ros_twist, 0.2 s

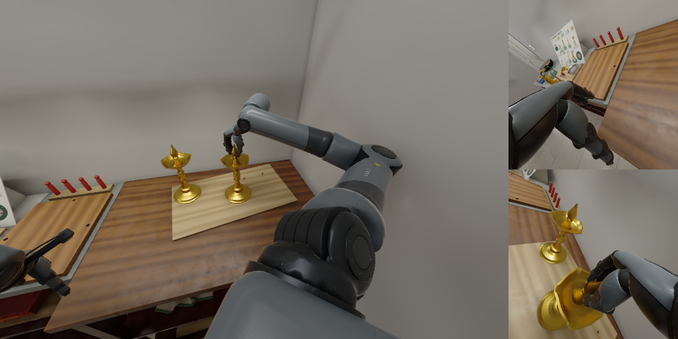R 409 -581 253, -1 0 -100, 96 -26 -1, 23, tips 17 27 123, 25 66 125, 6 66 125, -13 42 57. L 606 -18 158, 0 0 -100, -100 0 0, 96, tips 17 13 122, 29 -106 123, 6 -107 125, -18 -107 121. Base. Head -65 38. Camera 87 -78 621, 33 -72 -61, -91 -42 0

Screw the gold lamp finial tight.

right_twist: {linear: {x: 0.003, y: 0.001, z: 0.001}, angular: {x: -0.03, y: -0.02, z: -2.03}}
right_gripper: {position: 0.008}
right_thumb: {thumb_x: 0.001, thumb_y: -0.005, thumb_z: 0.000}
right_index: {index_x: 0.000, index_y: 0.000, index_z: 0.000}
right_middle: {middle_x: 0.000, middle_y: 0.000, middle_z: 0.000}
right_ring: {ring_x: -0.001, ring_y: 0.005, ring_z: -0.005}
left_twist: {linear: {x: 0.000, y: 0.000, z: 0.000}, angular: {x: 0.00, y: 0.00, z: 0.00}}
left_gripper: {position: 0.096}
left_thumb: {thumb_x: 0.000, thumb_y: 0.000, thumb_z: 0.000}
left_index: {index_x: 0.000, index_y: 0.000, index_z: 0.000}
left_middle: {middle_x: 0.000, middle_y: 0.000, middle_z: 0.000}
left_ring: {ring_x: 0.000, ring_y: 0.000, ring_z: 0.000}
cmd_vel: {linear: {x: 0.000, y: 0.000}, angular: {z: 0.00}}
head: {pan: 0.00, tilt: 0.00}
